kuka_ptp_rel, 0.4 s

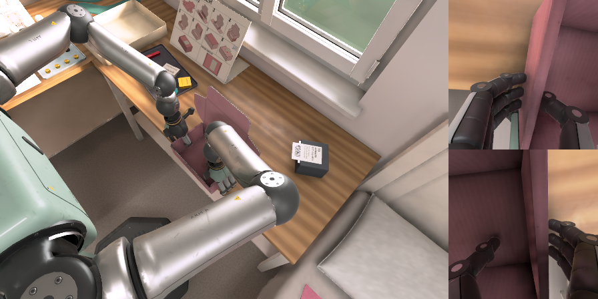R joints 84 20 -117 94 -64 -10 -102, 484 -106 801, 3 -5 -100, -6 -100 5, 70, tips 0 -44 144, 23 43 147, 0 44 147, -23 43 147. L joints 84 29 -113 100 -60 -11 -109, 487 116 816, 6 -7 -100, 4 -100 7, 9, tips 0 21 143, 23 -4 143, 0 -6 143, -23 -7 144. Torso joints 778. Base. Camera 228 -364 1696, 36 33 -87, 72 -69 3

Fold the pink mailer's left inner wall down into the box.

R: PTP_REL {A1 0.01, A2 0.10, A3 -0.01, A4 0.12, A5 0.04, A6 -0.06, A7 0.01}
R: GRIP(80.5)
L: PTP_REL {A1 -2.06, A2 8.00, A3 1.28, A4 1.87, A5 8.50, A6 3.47, A7 -7.72}
L: GRIP(0.0)
L: SET_thumb({thumb_x 0.0, thumb_y 0.2, thumb_z 1.0})
L: SET_index({index_x 0.0, index_y 5.2, index_z -1.4})
L: SET_middle({middle_x 0.0, middle_y 5.3, middle_z -1.9})
L: SET_ring({ring_x 0.0, ring_y 5.1, ring_z -1.0})
SET_base({forward 0.0, left -0.4, turn_left -0.04})
